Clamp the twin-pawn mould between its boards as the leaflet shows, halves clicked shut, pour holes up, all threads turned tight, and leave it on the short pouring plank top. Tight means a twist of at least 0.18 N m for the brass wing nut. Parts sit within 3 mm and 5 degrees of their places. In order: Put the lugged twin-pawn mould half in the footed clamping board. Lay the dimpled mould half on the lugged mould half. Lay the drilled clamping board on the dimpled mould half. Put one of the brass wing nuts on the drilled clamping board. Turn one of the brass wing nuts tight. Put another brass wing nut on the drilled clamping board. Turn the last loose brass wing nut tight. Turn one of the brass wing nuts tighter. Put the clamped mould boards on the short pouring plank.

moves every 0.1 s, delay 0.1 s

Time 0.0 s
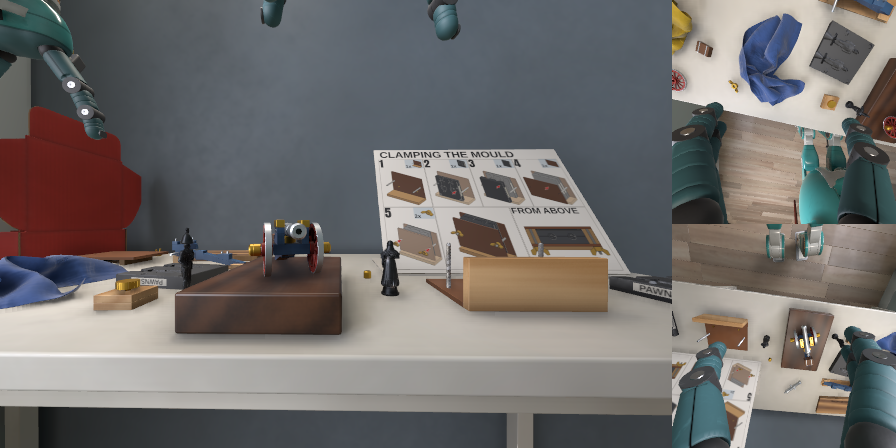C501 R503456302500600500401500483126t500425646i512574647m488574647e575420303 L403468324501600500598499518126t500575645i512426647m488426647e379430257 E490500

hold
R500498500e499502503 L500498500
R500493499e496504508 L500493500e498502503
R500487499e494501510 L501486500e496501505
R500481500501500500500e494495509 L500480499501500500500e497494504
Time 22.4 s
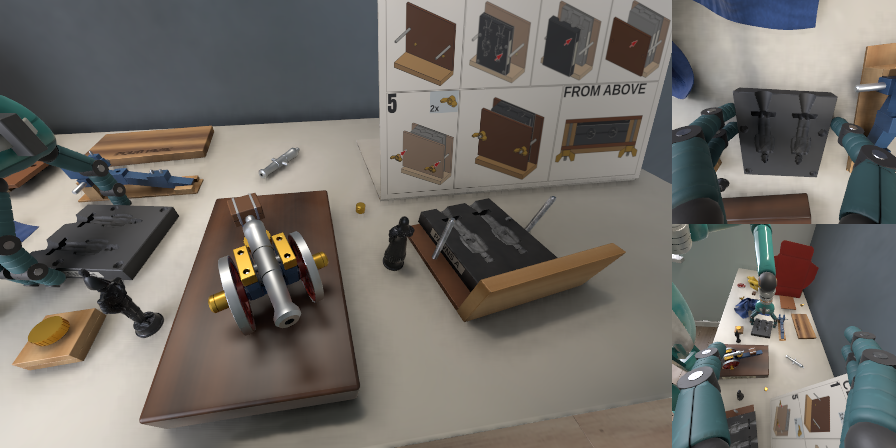C546 R519464314411546508496475597126t500425645i512574647m488574647e605458247 L423552302499600500504500600102t500561646i512442647m488442647e368451276 E520545

Lt500497500i500499500m500499500
Lm500499500
Lt500491501i500508501m500508501
Lt500479501i500518501m500518501
Lt500470499i500525500m500525500
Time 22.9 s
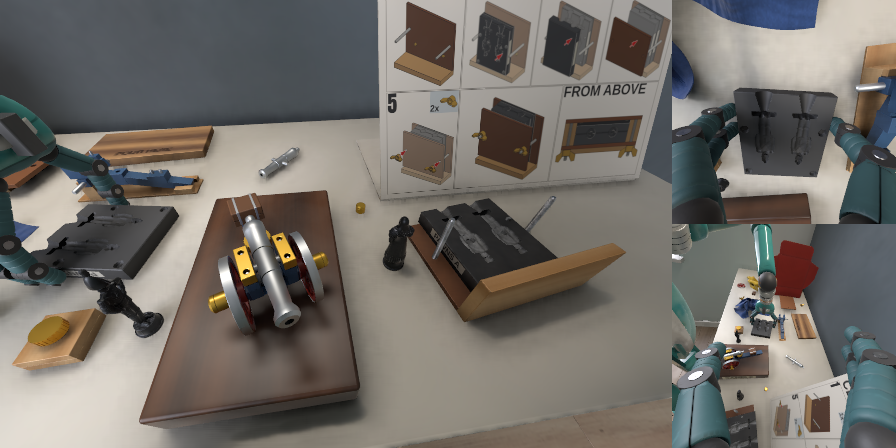C546 R519464314411545508496475597126t500425645i512574647m488574647e605458247 L423552302499600500504500600097t500558646i512443647m488443647e368451276 E520545

hold
L500498500t500470498i500523499m500523499
R499499499 L501489500
R498499498 L502478501501500499500m500522499
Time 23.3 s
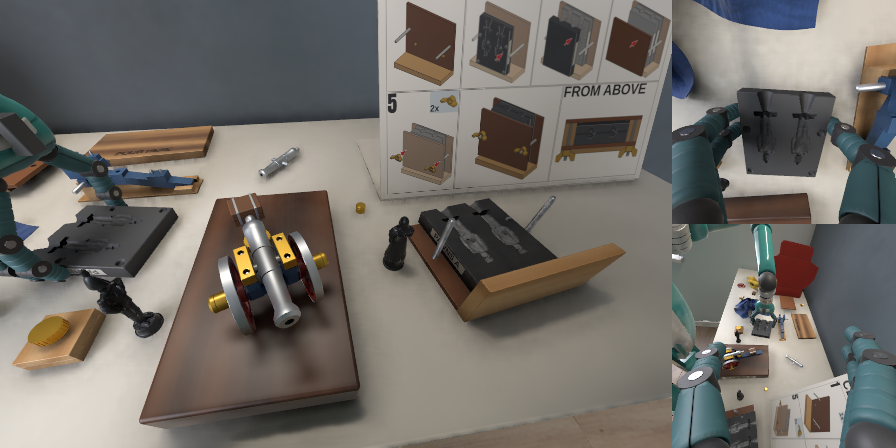C546 R519464314411545508496475597126t500425645i512574647m488574647e605458247 L423551302499600500504500600089t500554646i512448647m488448647e368450276 E520545

R499499498 L508466502501500494500
L515459503501501489500
L525460505501502481500
R500500500 L532467507502503475500
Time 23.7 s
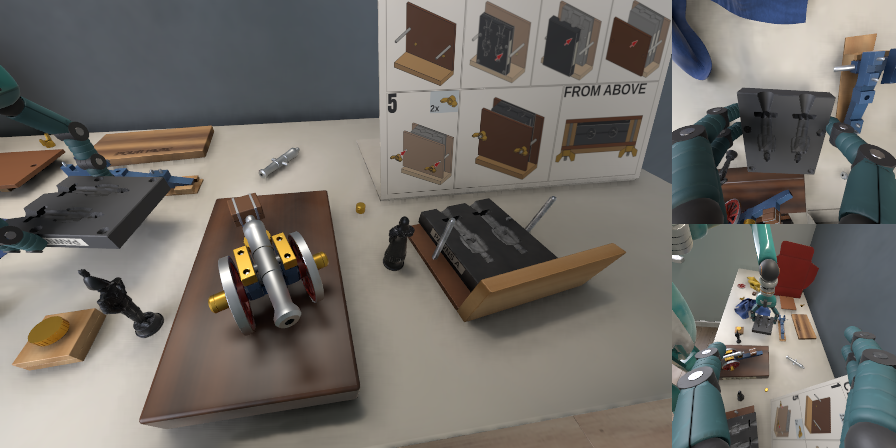C546 R518464313411545508496475597126t500425645i512574647m488574647e606458247 L426538302508600501504498600087t500553646i512449647m488449647e365444269 E520545

L536471508502503473500
L537473508502502472500
L538475508502502472500
L537476509503502472500
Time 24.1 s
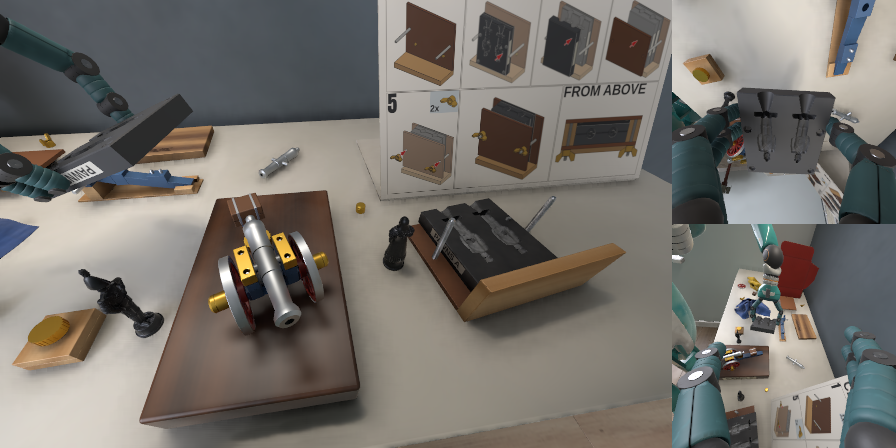C546 R518464313411545508496475597126t500425645i512574647m488574647e606458247 L442525305545589502507494600087t500553646i512449647m488449647e363440263 E520545

L536477509503502473500
L535478508502502474500
L534479507501503475500
L533480507502503475500
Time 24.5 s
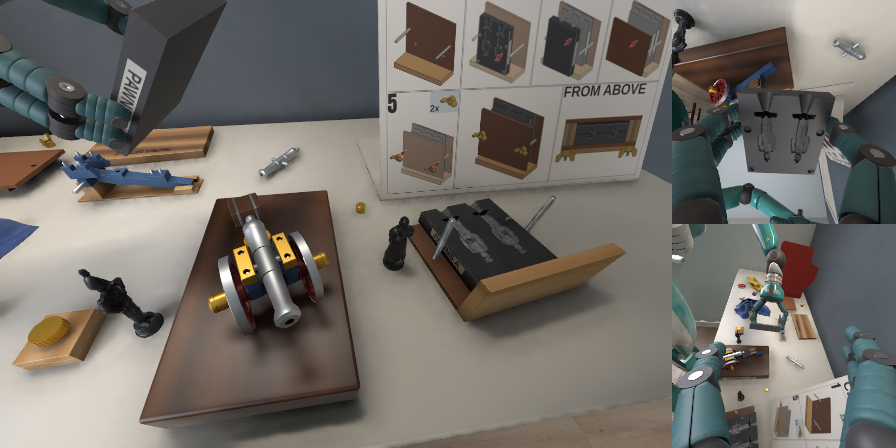C546 R518463313411545508496475597126t500425645i512574647m488574647e606457247 L459514308577564503507487599087t500553646i512449647m488449647e364441265 E520545

L535480507502502475500
L538478507502502473500
L540476507502503472500
L540476508503503472500e516532531
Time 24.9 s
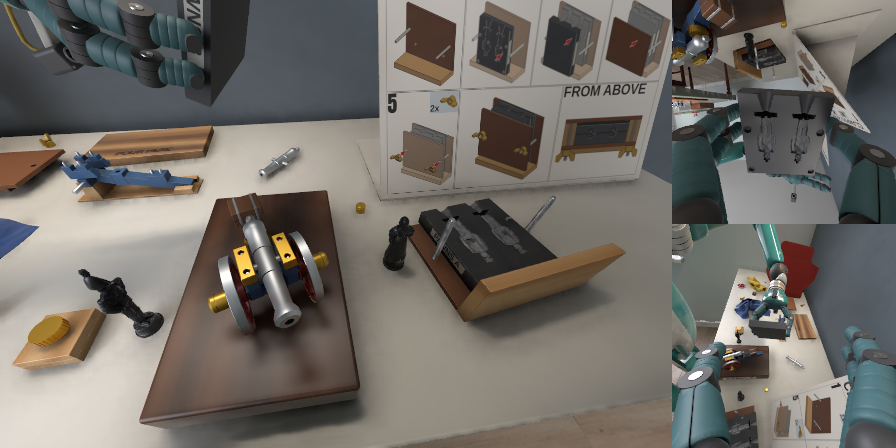C546 R518463313411546508496475597126t500425645i512574647m488574647e606457247 L476504311595531500506482598087t500553646i512449647m488449647e367448275 E520545

L541476508503502471500e520538532
L541475508502502471500
L539477507502502473500
L537478506502502475500
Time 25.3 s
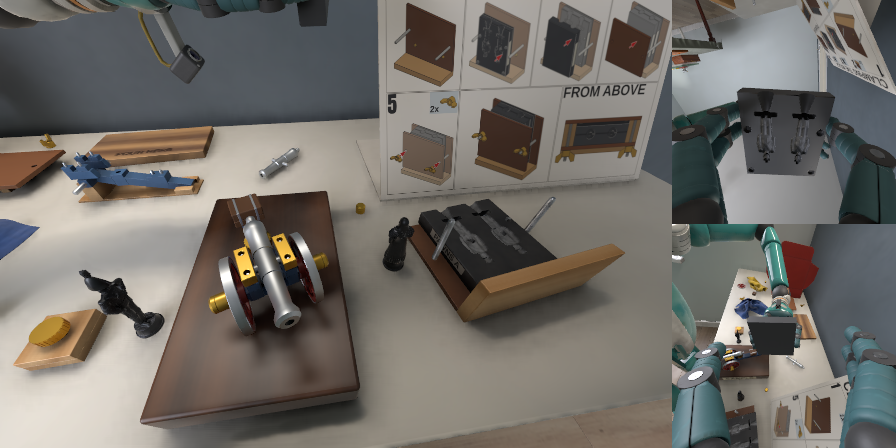C546 R518464313411546508496475597126t500425645i512574647m488574647e605458247 L493492315599488496501477597087t500553646i512449647m488449647e376465289 E520545

L532482505502502479500
L524486504501502484500
L515491502500501490500
hold
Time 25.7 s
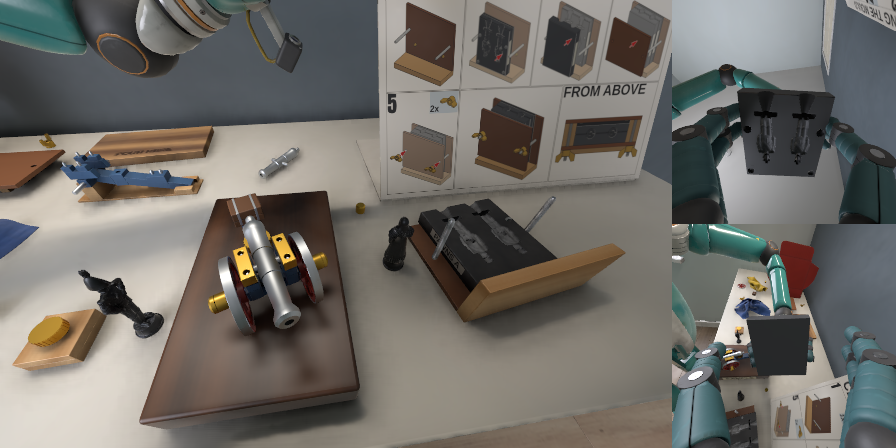C546 R518464313411546508496475597126t500425645i512574647m488574647e605458246 L506484317590458492497475597087t500553646i512449647m488449647e389482297 E520545

hold
hold
hold
hold
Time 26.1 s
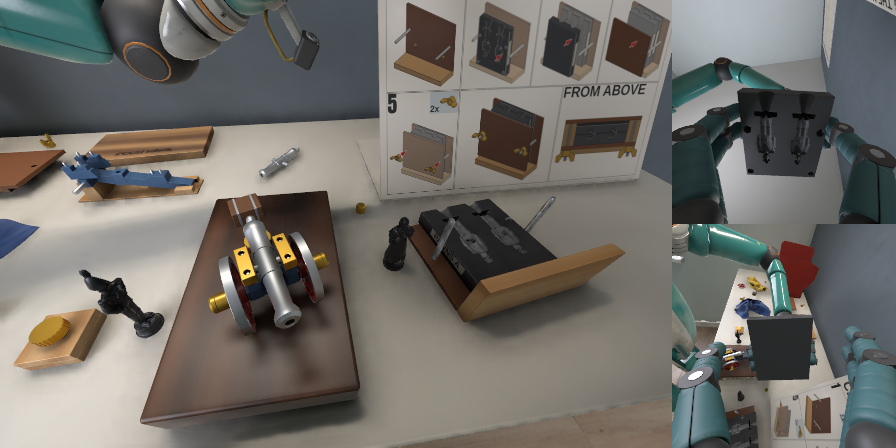C546 R518464313411546508496475597126t500425645i512574647m488574647e605458246 L508483317589455492496475597087t500553646i512449647m488449647e391484298 E520545

R494508500500501500500t500506500i500495500m500495500
R488515499
R484516500499501501500t500505500i500495500
R483514501t500504500i500496500m500497499
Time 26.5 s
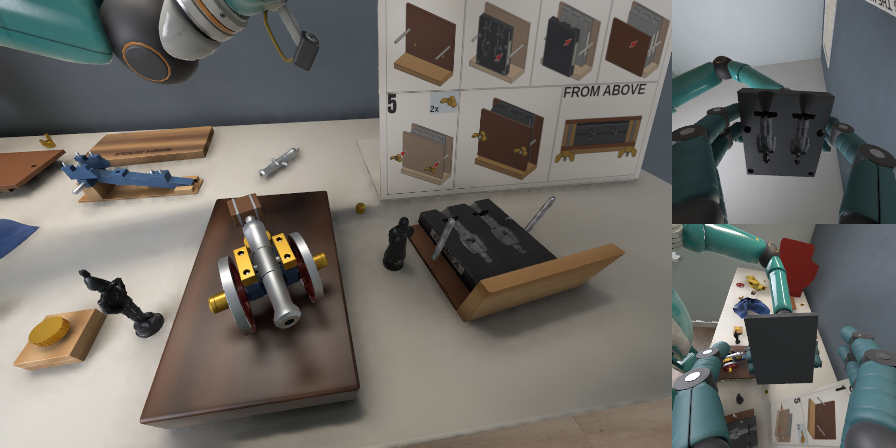C546 R515468313411545509497475597122t500430646i512569647m488570647e605459247 L508483317589455492496475597087t500553646i512449647m488449647e391484298 E520545

R484511501t500503500i500496500m500496500
R488507500t500503500i500496500m500496500
R494503500t500503500i500496500m500496500
Ri500496500m500496500
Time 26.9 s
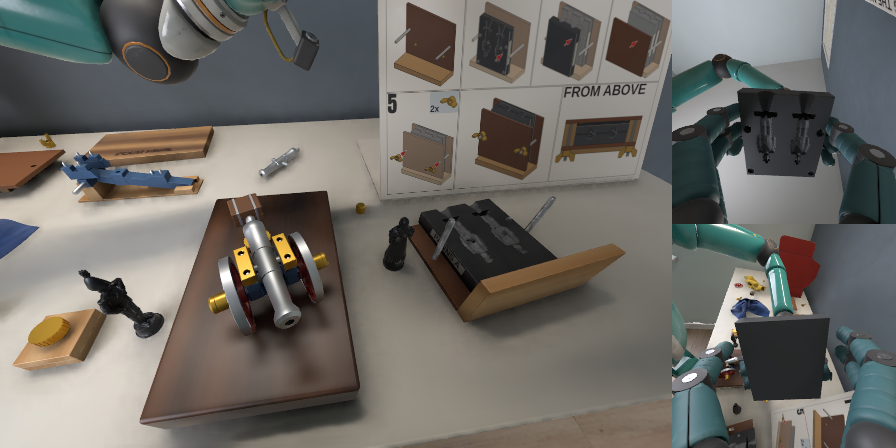C546 R509472313411545509497476597114t500434646i512564647m488565647e603462249 L508483317589455492496475597087t500553646i512449647m488449647e391484298 E520545

Rt500503500i500496500m500496500
Rt500503500i500496500m500496500
Rt500503500i500496500m500496500
Rt500503500i500496500m500496500
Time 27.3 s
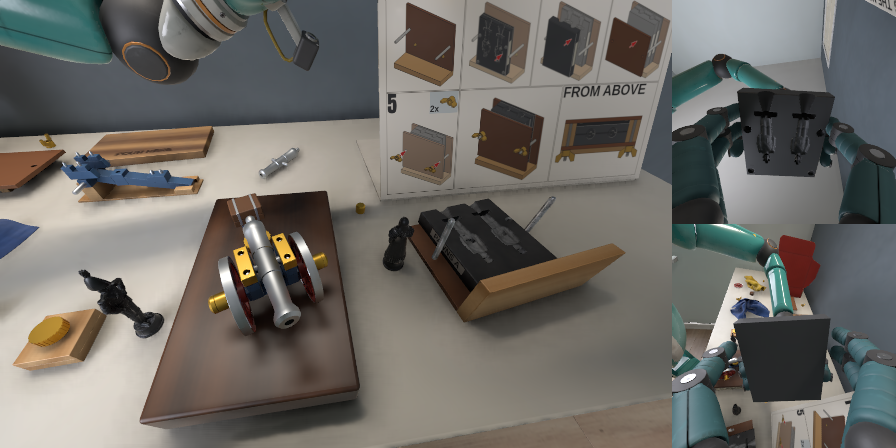C546 R508472313411545509498476597105t500438646i512559647m488560647e603462249 L508483317589455492496475597087t500553646i512449647m488449647e391484298 E520545

Rt500503500i500496500m500496500
Rt500503500i500496500m500496500
Rt500503500i500496500m500496500
Rt500503500i500496500m500496500
Rt500503500i500496500m500496500
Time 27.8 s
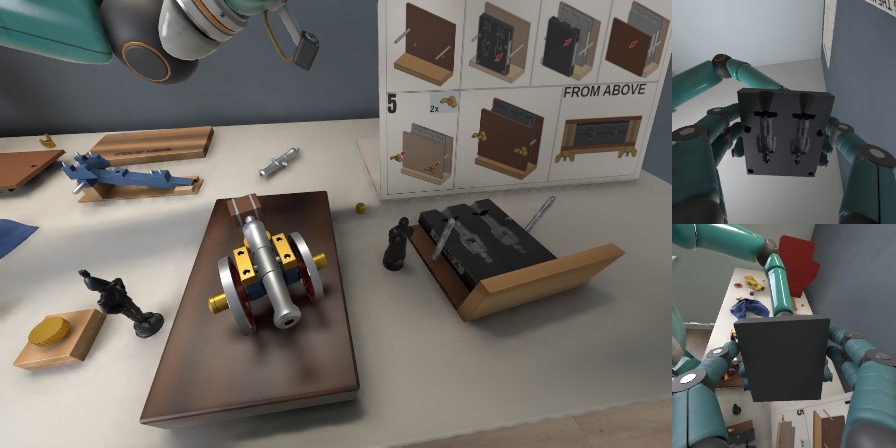C546 R509472313411545509498476597095t500442646i512554647m488555647e603462249 L508483317589455492496475597087t500553646i512449647m488449647e391484298 E520545

Rt500503500i500496500m500496500
Rt500504500i500501500m500496500
Ri500497500
Rt500515500i500488500m500489500
Rt500526499i500478500m500480500
Rt500529498i500476499m500477499
Rt500531497i500475498m500476498
hold
Rm500477498 Lt500479499i500517500m500517500
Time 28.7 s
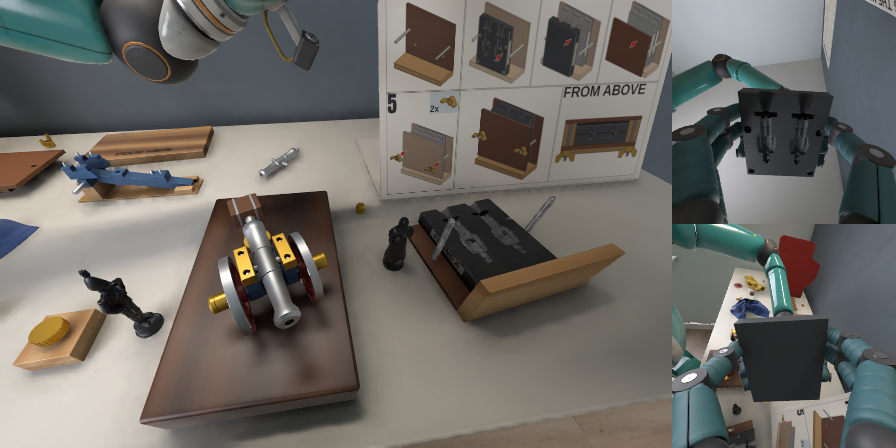C546 R508472313411545509498476597085t500447646i512549647m488549647e603462249 L508483317589455492496475597085t500552646i512449647m488449647e391484298 E520545

L500500500t500492500i500506500m500506500
L499500500t500501500i500499500m500499500
Lt500502500i500498500m500498500
L498501500t500503500i500497500m500497500
L492504501t500504500i500497500m500497500
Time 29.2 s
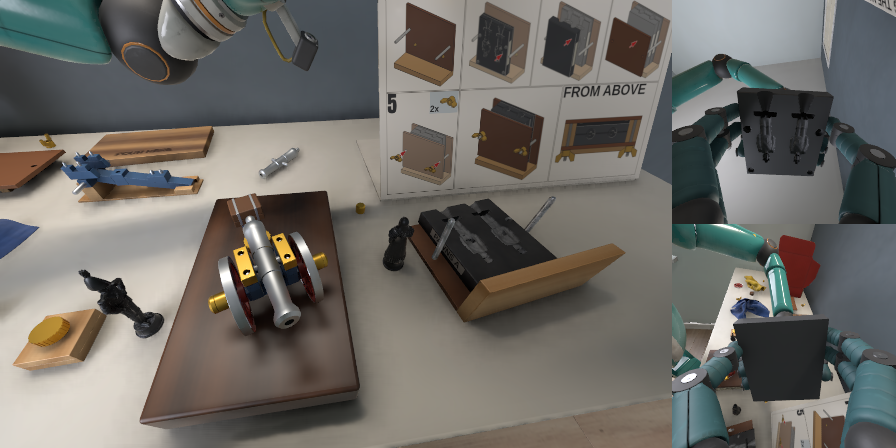C546 R508472313411545509498476597086t500447646i512550647m488550647e603462249 L508483317589455492496475597090t500554646i512446647m488446647e390484298 E520545

L484508502t500513499i500488500m500488500e492495496
L476513503t500514499i500486500m500486500e488494494
R501499500e501495499 L471515503t500510499i500490499m500490499e486496491
R509497499501499499500 L474514502e488497491
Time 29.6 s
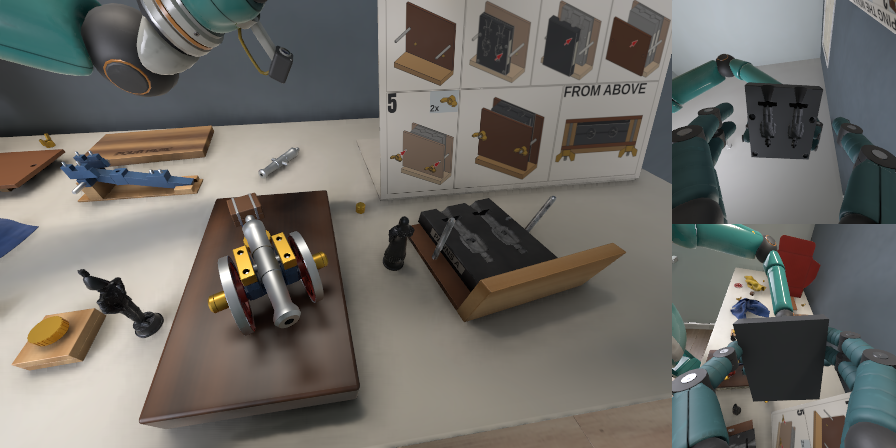C546 R509472313411545509498476597086t500446646i512550647m488550647e603462249 L500487318589455492496475597115t500566646i512434647m488434647e387482296 E520545

R518495497503496497500 L480509501
R522510494507488493500 L489506501
R521525490511480488500
R519534489514475485500
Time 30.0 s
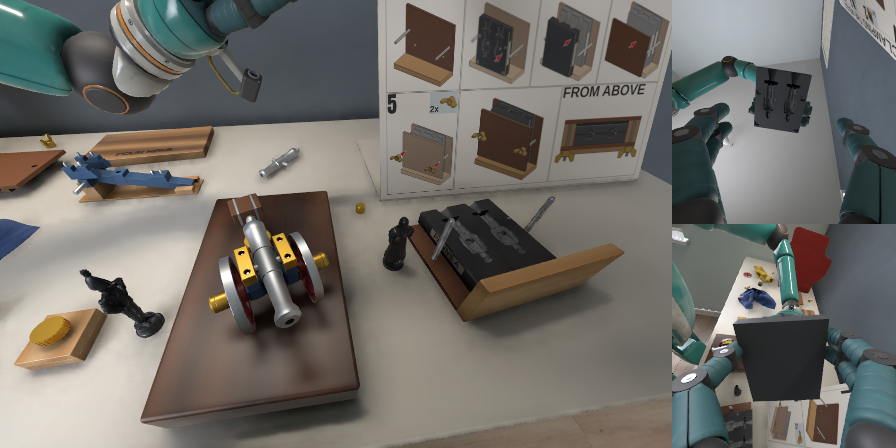C546 R516475311414551501483470594086t500446646i512550647m488550647e604461248 L492491319589455492496475597118t500568645i512433646m488433646e383481293 E520545

R517536489515474484500 L500500500
R516538488515474483500e492498507
R516538487515474483500e494496506
R516537488515473483500
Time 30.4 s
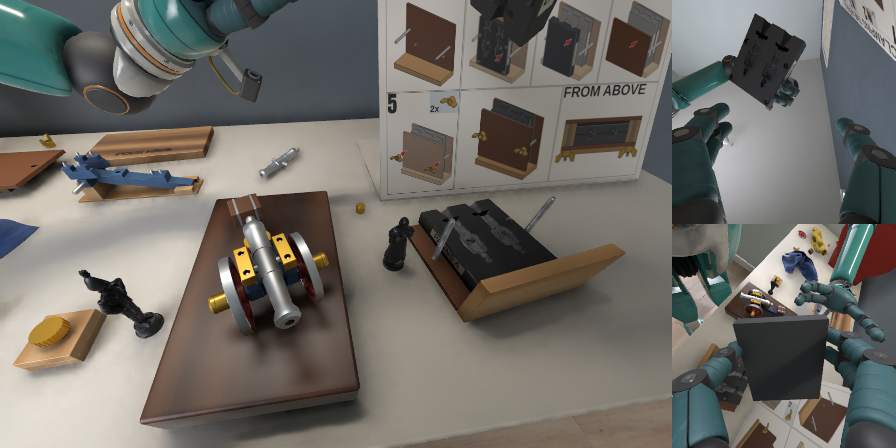C546 R524492306433572485442461571086t500446646i512550647m488550647e601462251 L492491319589455492496475597119t500569645i512433646m488433646e383482293 E520545

R515538488515473483500
R515538487515474483500
R516539486515474484500
R516538486515474484500e503500497
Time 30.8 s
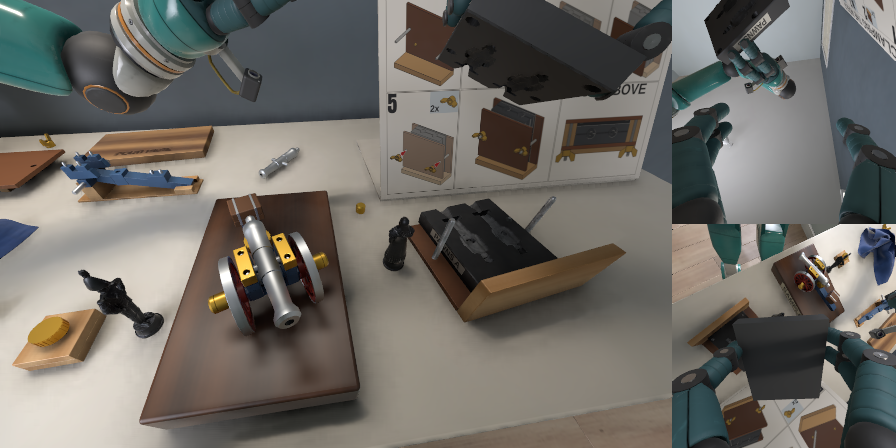C546 R531509300461590481411468532086t500446646i512550647m488550647e600463252 L492491319589455492496475597119t500569645i512433646m488433646e383481293 E520545

R516538487515474483500e504499497
R514535487515475484500e504502496
R513533488513478486500e505505496
R511525491510483489500e504503496
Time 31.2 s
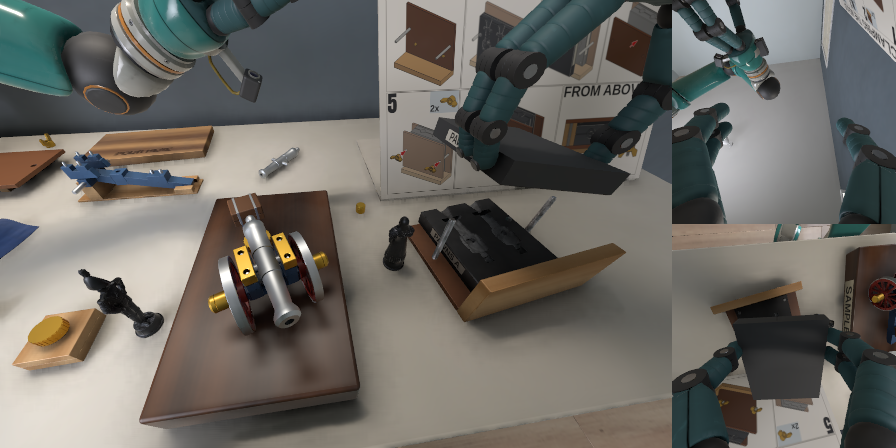C546 R539526294489599492401489490086t500446646i512550647m488550647e601464251 L492491319589455492496475597119t500569645i512433646m488433646e383482293 E520545

R508519493507488492500e503503498
R504509496504493496500e501501498
hold
hold
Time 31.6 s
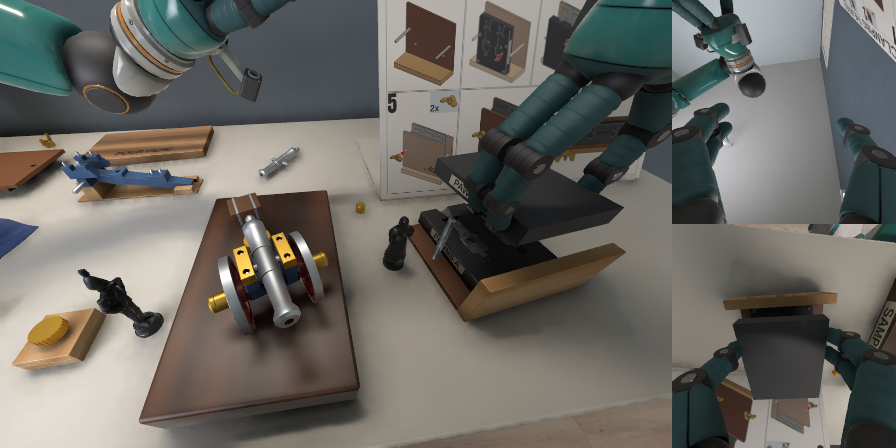C546 R542533292500600500403500474086t500446646i512550647m488550647e602465250 L492491319589455492496475597119t500569645i512433646m488433646e383482293 E520545

hold
hold
hold
R500507499503500500500
R501516498505500500500
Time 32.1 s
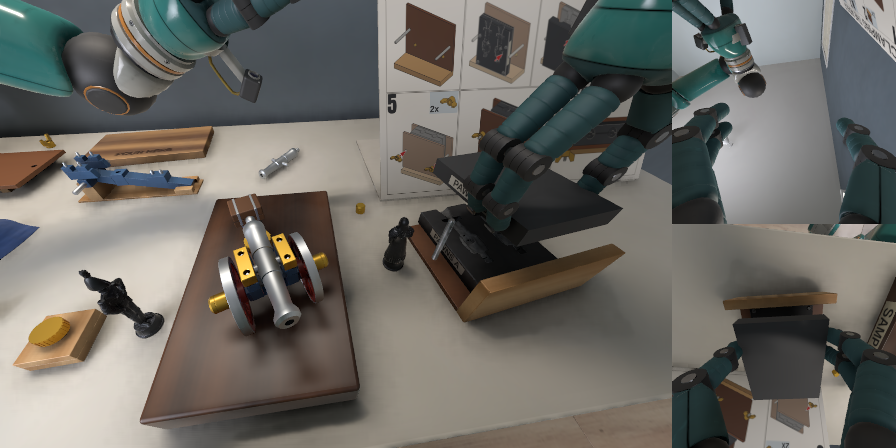C546 R542533292500600500403500474086t500446646i512550647m488550647e602465250 L492491319589455492496475597119t500569645i512433646m488433646e383482293 E520545

R501521497504500501500
R501520499
R500516499
R500511499
